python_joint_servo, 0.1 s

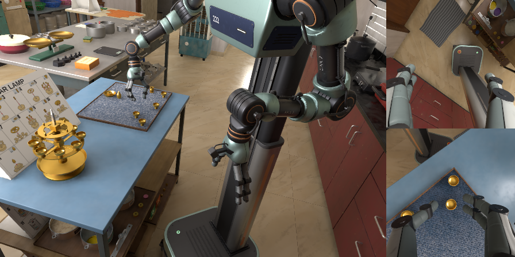R joints -29 58 79 86 -62 -38, 252 -503 916, -1 35 -94, 96 25 8, 46, tips 0 -33 146, 12 31 147, -12 31 146. L joints -40 -1 140 0 -100 89, 203 236 1016, 0 0 -100, -1 -100 0, 126, tips 0 75 145, 12 -74 147, -12 -74 147. Torso joints 940. Base. Camera 571 646 1526, -41 -73 -55, -90 43 10
right.servo_j([-0.513, 1.011, 1.386, 1.506, -1.086, -0.666])
right.gripper.move(0.046)
right.move_thumb(0.000, -0.033, 0.146)
right.move_index(0.012, 0.031, 0.147)
right.move_middle(-0.012, 0.031, 0.146)
left.servo_j([-0.703, -0.009, 2.448, -0.008, -1.740, 1.557])
left.gripper.move(0.126)
left.move_thumb(0.000, 0.075, 0.145)
left.move_index(0.012, -0.074, 0.147)
left.move_middle(-0.012, -0.074, 0.147)
torso.move(0.940)
base.move(0.000, 0.000, 0.000)

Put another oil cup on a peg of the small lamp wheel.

right.servo_j([-0.629, 1.046, 1.354, 1.509, -1.004, -0.806])
right.move_thumb(0.000, -0.032, 0.145)
right.move_index(0.012, 0.031, 0.146)
